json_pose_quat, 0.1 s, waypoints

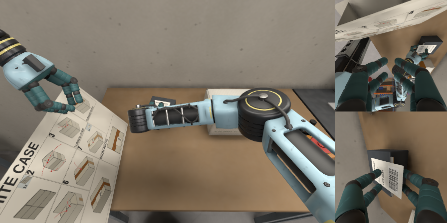R 555 47 83, 69 -16 -71, -69 16 -70, 39, tips 18 -27 131, 19 28 131, -19 28 131, -19 -28 131. L 400 252 309, -13 -48 -87, 97 -26 0, 13, tips 18 15 131, 19 -15 131, -19 -15 131, -19 15 131. Base. Head 0 49. Camera 132 2 588, 66 0 -75, 0 -100 0
{"right": {"position": [0.555, 0.047, 0.083], "rotation": [0.237, -0.574, 0.725, -0.298], "gripper": 0.039, "thumb": [0.018, -0.027, 0.131], "index": [0.019, 0.028, 0.131], "middle": [-0.019, 0.028, 0.131], "ring": [-0.019, -0.028, 0.131]}, "left": {"position": [0.400, 0.252, 0.309], "rotation": [0.157, 0.767, 0.587, -0.206], "gripper": 0.013, "thumb": [0.018, 0.015, 0.131], "index": [0.019, -0.015, 0.131], "middle": [-0.019, -0.015, 0.131], "ring": [-0.019, 0.015, 0.131]}, "base": [0.000, 0.000, 0.000], "head": [0.001, 0.850]}

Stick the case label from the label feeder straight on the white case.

{"right": {"position": [0.555, 0.047, 0.082], "rotation": [0.239, -0.574, 0.725, -0.296], "gripper": 0.037, "thumb": [0.019, -0.026, 0.131], "index": [0.019, 0.026, 0.131], "middle": [-0.019, 0.026, 0.131], "ring": [-0.019, -0.026, 0.131]}, "left": {"position": [0.401, 0.252, 0.309], "rotation": [0.157, 0.766, 0.589, -0.205], "gripper": 0.019, "thumb": [0.018, 0.020, 0.131], "index": [0.019, -0.020, 0.131], "middle": [-0.019, -0.020, 0.131], "ring": [-0.019, 0.020, 0.131]}, "head": [-0.016, 0.848]}
